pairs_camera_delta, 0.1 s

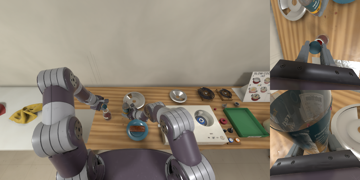R -83 194 962, -69 0 72, 57 -62 54, 61. L -230 125 816, 24 39 89, -23 91 -34, 33. Base. Head 0 49. Camera 894, 0 -66 -75

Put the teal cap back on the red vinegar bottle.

R: position x=+0 y=+0 z=+0 rotation rx=-0.1 ry=+0.0 rz=+0.0 grip=-6 | L: position x=+35 y=-13 z=-9 rotation rx=-9.1 ry=-9.4 rz=-13.7 grip=-6 | base forward=+0 left=+0 turn_left=+0.0
